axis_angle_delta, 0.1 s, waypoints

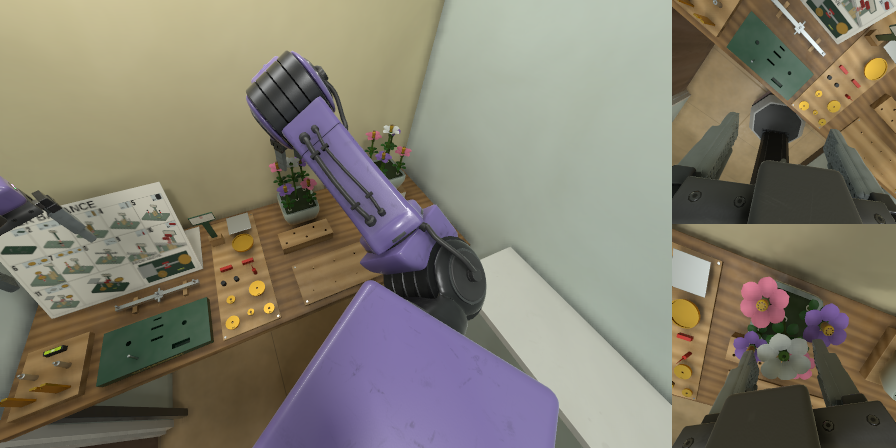R 574 -495 245, 9 0 -100, -3 -100 0, 61. L 565 38 405, 0 0 -100, 0 -100 0, 94. Base. Head -55 52. Camera 93 -62 730, 35 -50 -79, -82 -57 0

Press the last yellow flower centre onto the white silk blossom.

right position: -0.4 -0.1 1.3; rotation: 0.07 -0.04 -1.00 0.7
left position: 0.0 0.0 0.0
base: 0.0 0.0 0.0
head: 0.1 0.0
